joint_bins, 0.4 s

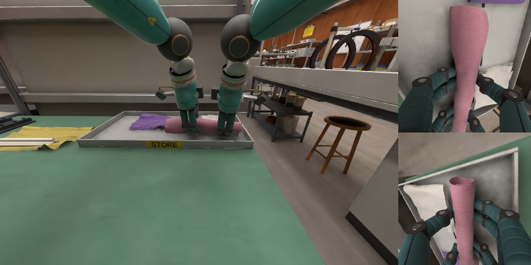R joints 106 35 -111 81 83 -49 -93, 602 -79 37, 42 -2 -91, -89 20 -41, 22, tips 0 -22 145, 12 17 147, -12 18 146. L joints 108 28 -114 69 -82 40 56, 622 14 39, 39 -14 -91, 90 -14 41, 23, tips 0 23 146, 12 -16 147, -12 -18 147. Torso joints 484. Base. Head 0 26. Camera 200 0 212, 90 0 -44, 0 -100 0

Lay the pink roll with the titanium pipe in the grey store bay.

125 129 131 128 136 126 121 15 128 128 128 128 128 128 128 128 128 126 128 131 128 134 134 121 16 128 128 128 128 128 128 128 128 128 128 128 128 128 128 128
